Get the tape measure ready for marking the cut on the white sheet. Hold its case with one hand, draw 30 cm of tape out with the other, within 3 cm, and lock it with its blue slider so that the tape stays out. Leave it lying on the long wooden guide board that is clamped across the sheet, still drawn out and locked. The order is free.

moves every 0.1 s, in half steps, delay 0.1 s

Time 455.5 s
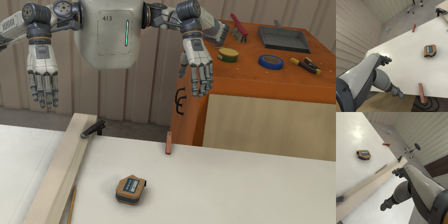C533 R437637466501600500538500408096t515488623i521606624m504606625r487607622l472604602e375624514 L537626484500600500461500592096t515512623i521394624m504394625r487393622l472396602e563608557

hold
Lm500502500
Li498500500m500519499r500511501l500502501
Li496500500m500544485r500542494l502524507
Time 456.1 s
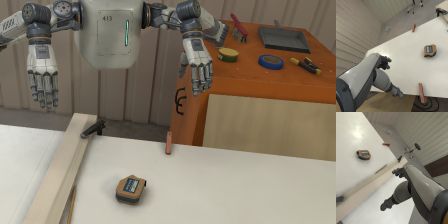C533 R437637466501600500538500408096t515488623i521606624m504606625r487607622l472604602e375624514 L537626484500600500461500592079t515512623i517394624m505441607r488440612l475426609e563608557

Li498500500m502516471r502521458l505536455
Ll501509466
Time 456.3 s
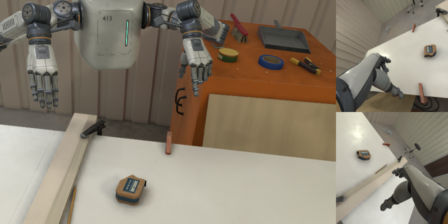C533 R437637466501600500538500408096t515488623i521606624m504606625r487607622l472604602e375624514 L537626484500600500461500592071t515512623i516395624m506456580r490461572l479463569e563608557

Lm500501494l500499485
Lm500500495r500500498l501500496
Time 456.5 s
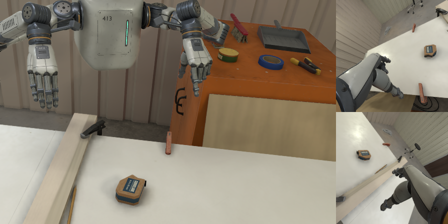C533 R437637466501600500538500408096t515488623i521606624m504606625r487607622l472604602e375624514 L537626484500600500461500592071t515512623i515395624m506457578r490461570l478461562e563608557

Lr500500498l501500498
R507504503503500498500 Lr500500498
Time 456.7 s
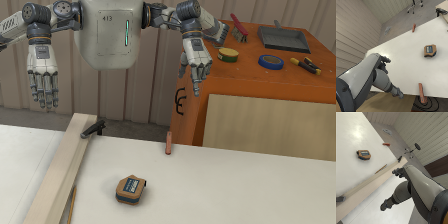C533 R437637466501600500538500408096t515488623i521606624m504606625r487607622l472604602e375624514 L537626484500600500461500592072t515512623i515394624m506457574r490461569l479462561e563608557

R516510506509500492500 Lr500500498
R526514509513500487500 Ll500500499
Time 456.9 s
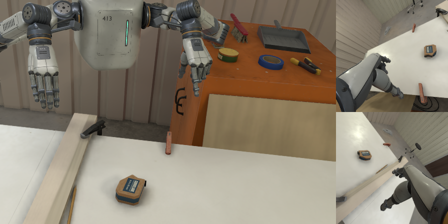C533 R439638467503600503538501408096t515488623i521606624m504606625r487607622l472604602e375625514 L537626484500600500461500592072t515512623i515394624m506456574r490461568l479461560e563608557

R534518515519500482500e505506497 Lr500499499
R544520519525500476500e507506496 Lr500499499
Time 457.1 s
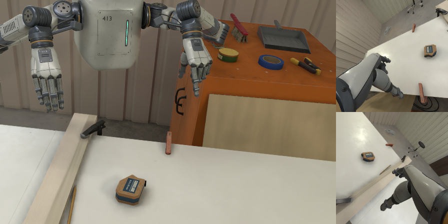C533 R444640469512598512539507408096t515488623i521606624m504606625r487607622l472604602e376625513 L537626484500600500461500592072t515512623i515394624m506457574r490460567l479461560e563608557

R553522525532502472500e508508494
R562524531539504469500e512512492
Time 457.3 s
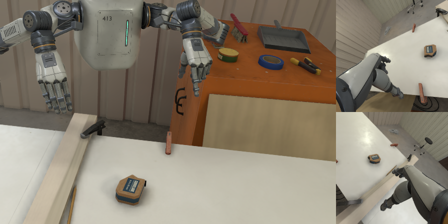C533 R448642472520596521539512409096t515488623i521606624m504606625r487607622l472604602e377626513 L537626484500600500461500592072t515512623i515394624m506457574r490460567l479461560e563608557

R568520537546506464500e516518492
R573514540554508462500e517522493
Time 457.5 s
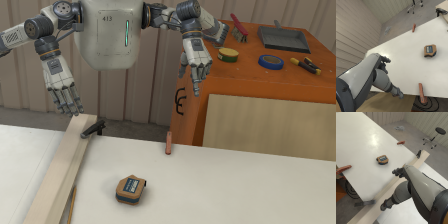C533 R456644476532587537540523411096t515488623i521606624m504606625r487607622l472604602e379628512 L537626484500600500461500592072t515512623i515394624m506457574r490460567l479461560e563609557

R577510543562512459500e519520492
R579502543569516459500e520524494
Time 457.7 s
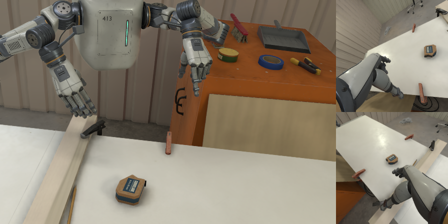C533 R465644482546571553541537416096t515488623i521606624m504606625r487607622l472604602e381630511 L537626484500600499461500592072t515512623i515394624m506457574r490460567l479461560e563608557

R579492539577518461500e522524493
R577482533585522462500e524526493
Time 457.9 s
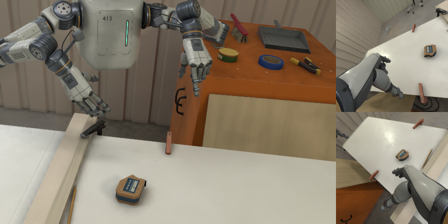C533 R474642487559545567542553427096t515488623i521606624m504606625r487607622l472604602e383633510 L537626484500600500461500592072t515512623i515394624m506457574r490460567l479461560e563608557

R572476522594526464500e526530495
R570472508602528465500e528532498
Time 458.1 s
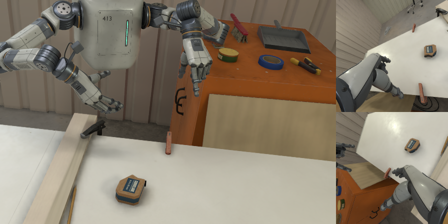C533 R483638489569512571545570445096t515488623i521606624m504606625r487607622l472604602e386636509 L537626484500600500461500592072t515512623i515394624m506457574r490460567l479461560e563608557

R564472488607528469500e529532497
R559470466614530472500e532530498
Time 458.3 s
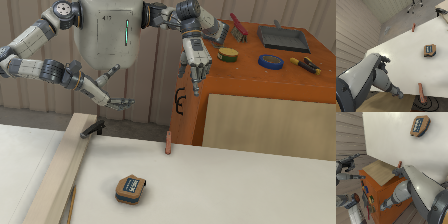C533 R490634488576476561549582471096t515488623i521606624m504606625r487607622l472604602e390640509 L537626484500600500461500592072t515512623i515394624m506457574r490460567l479461560e563608557

R555470442620532475500e534528497
R549468415626534473500e537524494
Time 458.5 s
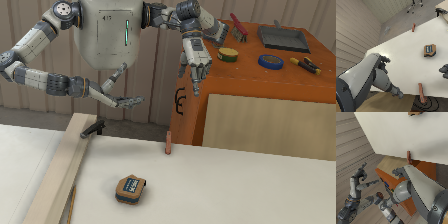C533 R496629481577447534556583503096t515488623i521606624m504606625r487607622l472604602e393643509 L537626484500600500461500592072t515512623i515394624m506457574r490460567l479461560e563608557

R541470388633534472500e542522494
R531476371639534470500e545516492
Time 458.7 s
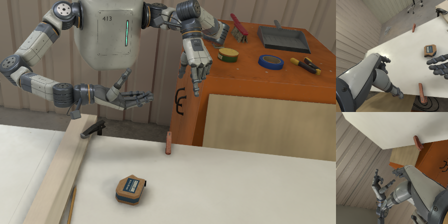C533 R501625467572431492567566534096t515488623i521606624m504606625r487607622l472604602e398645508 L537626484500600500461500592072t515512623i515394624m506457574r490460567l479461560e563608557

R522494367640530469500e545512492
R516516369644526464500e548510489
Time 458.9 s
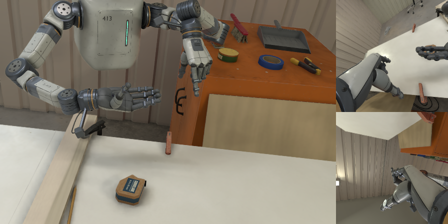C533 R503625451561440449578534553096t515488623i521606624m504606625r487607622l472604602e403647507 L537626484500600500461500592072t515512623i515394624m506457574r490460567l479461560e563608557

R513542383644522459500e549508491
R514562402641518459500
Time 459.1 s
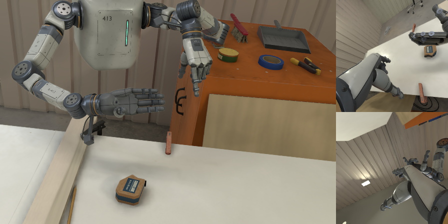C533 R504630436549468419584492554096t515488623i521606624m504606625r487607622l472604602e409648506 L537626484500600500461500592072t515512623i515394624m506457574r490460567l479461560e563608557

R517578421635518460500
R520586443624520465500
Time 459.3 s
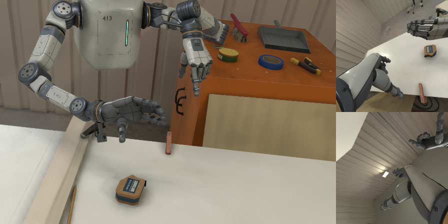C533 R506641427541507409583456534096t515488623i521606624m504606625r487607622l472604602e414648505 L537626484500600500461500592072t515512623i515394624m506457574r490460567l479461560e563608557

R522586464614520469500
R522584486604518476500e543494493
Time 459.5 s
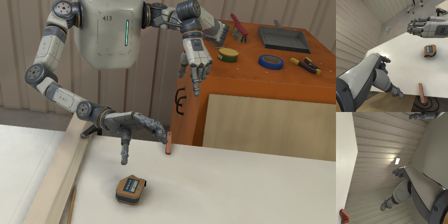C533 R509655423537549421577436496096t515488623i521606624m504606625r487607622l472604602e419647504 L537626484500600500461500592072t515512623i515394624m506457574r490460567l479461560e563608557

R528582506599516482500
R530574523590512490500
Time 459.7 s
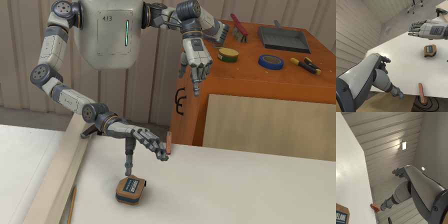C533 R512665425537572441572438469096t515488623i521606624m504606625r487607622l472604602e424646503 L537626484500600500461500592072t515512623i515394624m506457574r490460567l479461560e563608557

R526564535580508497500
R517550539560502508500
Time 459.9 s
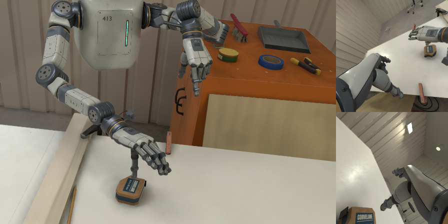C533 R514670429536583458571446455096t515488623i521606624m504606625r487607622l472604602e428644503 L537626484500600500461500592072t515512623i515394624m506457574r490460567l479461560e563608557

R506538537541496518500
R493528529523492528500
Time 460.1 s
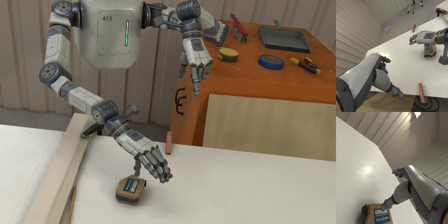C533 R515675434531591473575459448096t515488623i521606624m504606625r487607622l472604602e430642502 L537626484500600500461500592072t515512623i515394624m506457574r490460567l479461560e563608557

R480520521511488534500e511486495
R472514512502484535500e508488494
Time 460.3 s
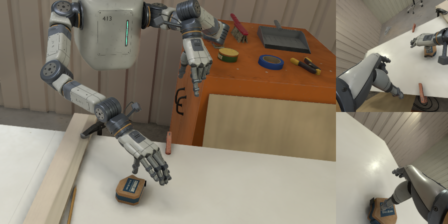C533 R512678436520596479582471450096t515488623i521606624m504606625r487607622l472604602e432641501 L537626484500600500461500592072t515512623i515394624m506457574r490460567l479461560e563608557

R469508504498484533500e504486495
R468504499494486531500
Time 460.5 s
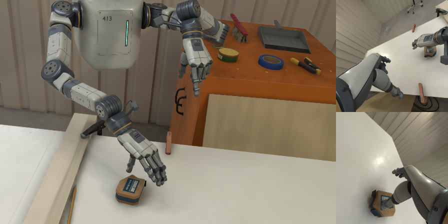C533 R509679437510597479587481455096t515488623i521606624m504606625r487607622l472604602e432639501 L537626484500600500461500592072t515512623i515394624m506457574r490460567l479461560e563608557

R470502498493488526500
R474500498494490521500
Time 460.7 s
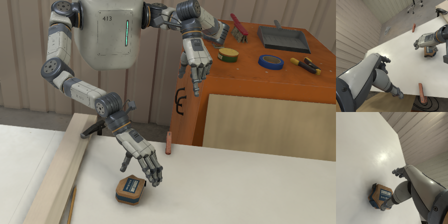C533 R505679437501597476591489460096t515488623i521606624m504606625r487607622l472604602e432638500 L537626484500600500461500592072t515512623i515394624m506457574r490460567l479461560e563608557

R482500498497492514500
R492500498498494508500
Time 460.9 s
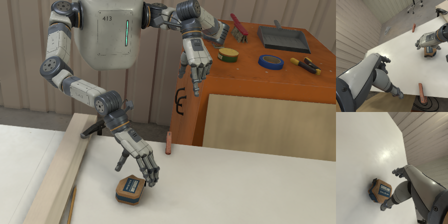C533 R502679436496597475593495463096t515488623i521606624m504606625r487607622l472604602e431637499 L537626484500600500461500592072t515512623i515394624m506457574r490460567l479461560e563608557

hold
hold
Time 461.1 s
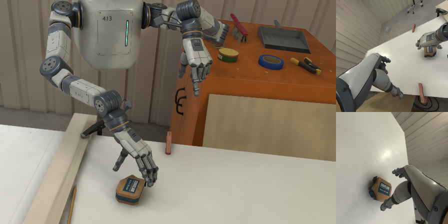C533 R502679436495597475593495464096t515488623i521606624m504606625r487607622l472604602e432637499 L537626484500600500461500592072t515512623i515394624m506457574r490460567l479461560e563608557

R500500500
hold
R500502500t500504501i500496501m500495500r500495500l500497502 Lt500496501i500504501
R497514499500502500500 L495502496498506504500t500488502i500511502
R496530501t500504501i500493501m500495500r500495500l500497502 L490502492494512509500t500488501i500514501
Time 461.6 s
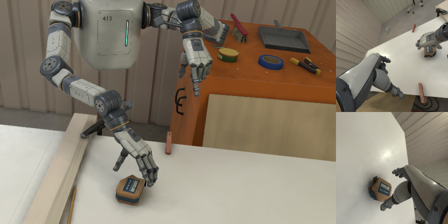C533 R502679436495597475593495464096t515490624i521603625m504603625r488603622l472603603e432637499 L536626484499600499462500593067t515510624i515398625m506457574r490460567l479461560e563609558

R494540499t500507500i500494500m500495500r500495500l500496502 L486504486488518515500t500488500i500513500
R494544499498500501500t500506500i500495500m500495500r500495500 L481506482485524517500t500490500i500511500
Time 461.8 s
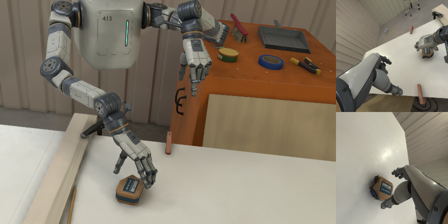C533 R502684436495597475593495463089t515494624i521597626m504600625r488600622l472600605e432639500 L534626482493600495469503595050t515499625i515410625m506457574r490460567l479461560e564611559

R496540498t500505500i500496500m500495500r500495500l500497501 L478508481484526520500t500495500i500505500
R498534497t500505500i500495500m500495500r500495500 L477508480483528521500t500495500i500504500
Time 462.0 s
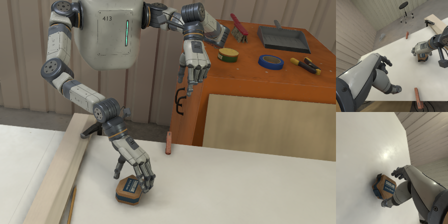C533 R501688436494597474593496463083t515498624i521595625m504597625r488597622l472598606e432640501 L532627480488599491476505597043t515494625i515415625m506457574r490460567l479461560e565614560

R499526498t500506500m500495500r500495500 L479508480483528521500
R499518498t500505500i500496500m500495500r500495500l501490503 L478506478484526520500t500497500
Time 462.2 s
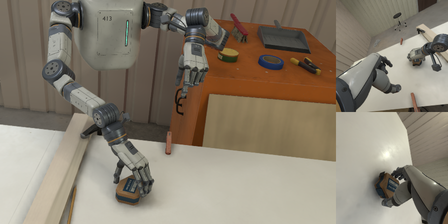C533 R501692436494597474593496463077t515501624i521592625m504594625r488594622l472597606e433641502 L530628478479597487486510599040t515492625i515416625m506457574r490460567l479461560e565617562

R499508498t500505500i500495500m500495500r500495500l501485503 L478506478484526520500t500497500i500505500r500500499
Rt500501500m500495500r500501500 L477508480484526520500t500499500i499500500
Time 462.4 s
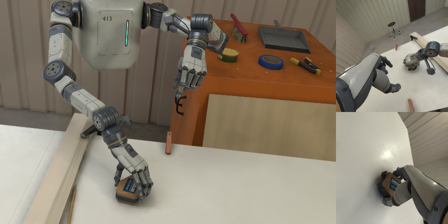C533 R501693436495596474593495463072t515503624i521590625m504591625r488592621l472591608e433641502 L527628475470594484495515599038t515490625i515417625m506457574r490460567l479461560e565621562

Ri500495500m500499500r500501500l500492501 L482508483486522519500i500499500
Ri500495500l500493500 L487504487490516514500
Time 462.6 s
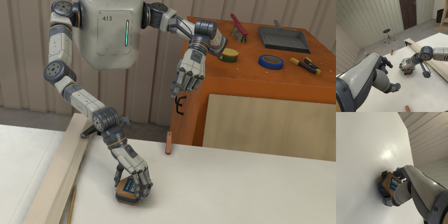C533 R501693436495596474593495463070t515503624i521587625m504590625r487593621l473582609e433641502 L524629473460590482505522597037t515489625i515418625m506457574r490460566l479461560e564624562

Rt500505500i500499500m500499500r500499500l500503500 L493502493494510506500i500499500
Rt500518500i500493500m500495500r500498500l500506500
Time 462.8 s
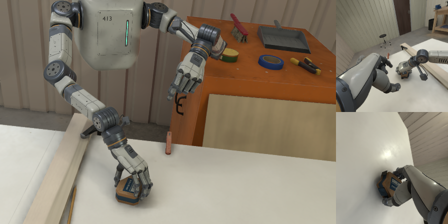C533 R501693436494596474593496463070t515503624i521586625m504590625r487593621l473579609e433641502 L523629472457588481508524597037t515490625i515417625m506457574r490460566l479461560e564625561

Rt501529498i500487499m500492499r500496500
Rt501532496i500484499m500490499r500495500
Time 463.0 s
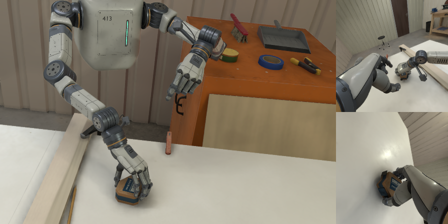C533 R501693436494596474593496463067t515505624i521586625m504590625r487593621l472585609e433641502 L523629472457588481508525597037t515490625i515417625m506457574r490460566l479461560e564625561

R500498500t501532496i499482499m500489499l500499500 L499500498t500496500i500505500
R498480501m500488499l500498500 L492504491499502503500t500489500i500512500
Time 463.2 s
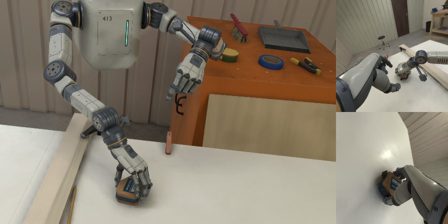C533 R501693436494597474593496463066t516506624i521586625m504590625r487592621l473585609e433641502 L523629472457588481508525597036t515489625i515418625m506457574r490460566l479461560e564625561

R494456502500502500500 L482506481498504504500t500489500i500512500
R485422503499514498500m500489499r501495500 L469508468494508506500t500490500i500512500
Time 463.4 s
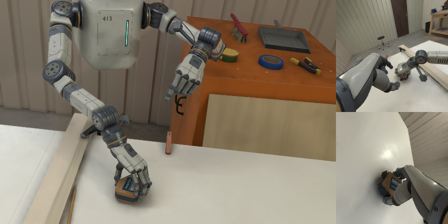C533 R500689436494597475593496463066t516506625i521585626m504589625r487592621l473583609e431641501 L521630470455587481509525596024t515481625i515427626m506457574r490460566l479461560e562626560

R470400508499526498500 L461512459493510507500t500490500i500506500
R457396512499530498500 L456514455494510509500t500497500i500505500
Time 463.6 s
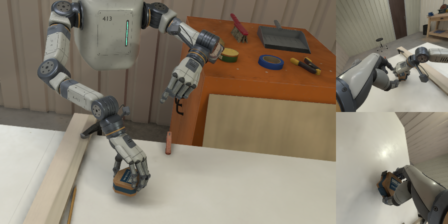C533 R497679437492596475589496454066t516505625i521585626m504589625r488592621l472583609e426639500 L517631465452586481512528595015t515475625i515433626m506457574r490460566l479461560e559627556

R451398513502532499500 L454514453494512509500t500496500
R448400513502534499500 L454514453492512510500t500496499i501506499
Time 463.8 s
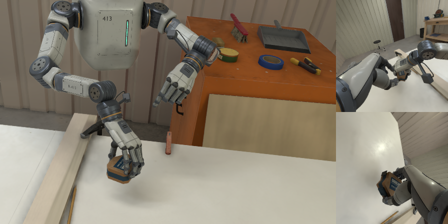C533 R491669438489597476583496444066t516505625i521585626m504589625r488591621l472583609e421637499 L511633460448583482516530594013t515474625i515435626m506457574r490460566l479461560e555628551

R447402514500534500500 L456514452492510510500t500497500i500501500
R445404515500532500500 L456514452491510508500
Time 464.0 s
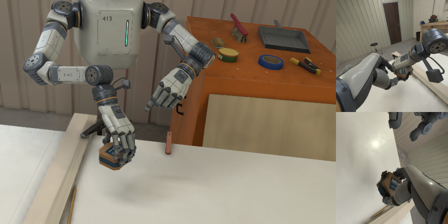C533 R485658440486596478575495434066t516505625i521585626m504589625r488591621l472583609e418634497 L506634455444581482519533592009t516471624i516437625m506457574r490460566l479461560e550629547

R447406514500532500500 L457512454491510508500
R457420512500526500500 L466510463493508507500
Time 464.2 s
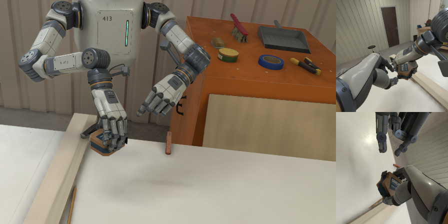C533 R478646442483596480564495424066t516505625i521585626m504589625r488591621l472583609e415630497 L500636448440578482522538590009t516471625i515436626m506457574r490460566l479461560e544630543

R470438508500520500500 L475508473496506505500
R484468506503512501500 L488502486497504502500
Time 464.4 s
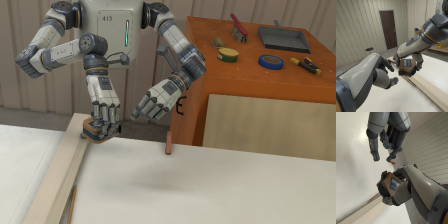C533 R476642442482596480561495421066t516505625i521585626m504589625r488591621l472583609e414628496 L498637447439577482523539589009t516471625i515436626m506457574r490460566l479461560e540629540

R494486502t499532495
R500496500500500500500 L500500500
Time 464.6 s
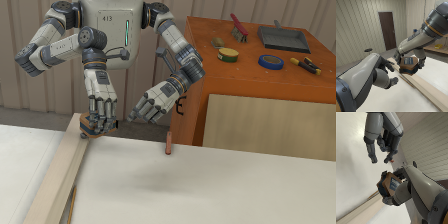C533 R475641443482597482559496419066t516505625i521585626m504589625r488591621l472583609e415627496 L498637446438577482524540589009t516471625i515436626m506457574r490460566l479461560e539629539

hold
L499500498
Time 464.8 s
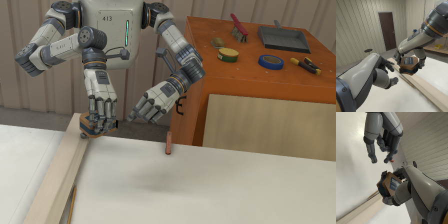C533 R475641443482597481559495419066t516506624i521585626m504589625r488591621l472583609e415627496 L498637446438577482524540589009t516471625i515436626m506457574r490460566l479461560e539629539

L492504491
R501498502 L482512483
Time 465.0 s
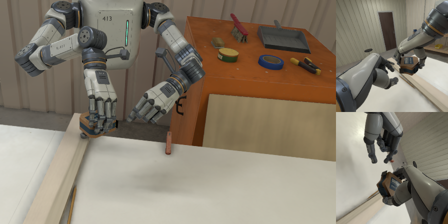C533 R475641443482597481559495419066t516506624i521585626m504589625r488591621l472583609e415627496 L497637445438577482524540589009t516471625i515436626m506457574r490460566l479461560e538629539

L474518479
L471520481498500501500
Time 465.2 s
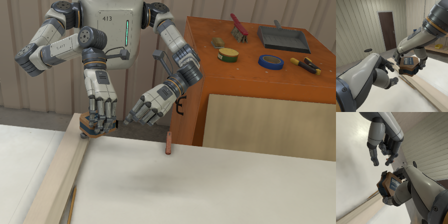C533 R475641443482597481559495419066t516506624i521585626m504589625r488591621l472583609e415627496 L494639443438577482524540589009t516471625i515436626m506457574r490460566l479461560e535628537

L471516493
L473512503498500501500
